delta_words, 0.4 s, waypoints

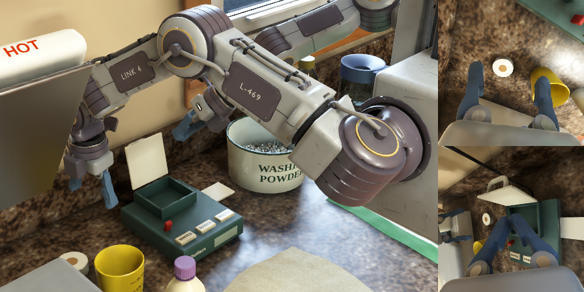R -69 603 1100, -72 70 0, 50 51 70, 0. L -218 636 939, -2 100 8, 83 6 -55, 72. Base. Camera 784, 1 50 87, 100 -1 0

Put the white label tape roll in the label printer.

R right 110 up 10 tipnear 2 ccw 1 tipright 4 open 1 L left 35 down 45 near 35 tipnear 1 ccw 5 tipright 2 B500500500
